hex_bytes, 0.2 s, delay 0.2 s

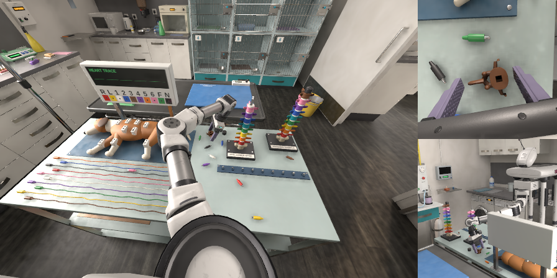R 15 585 600, -37 93 -5, -11 1 99, 79. Base. Camera 611, 0 72 69, 100 0 0

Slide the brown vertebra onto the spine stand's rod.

800800800800800800AB1800800800
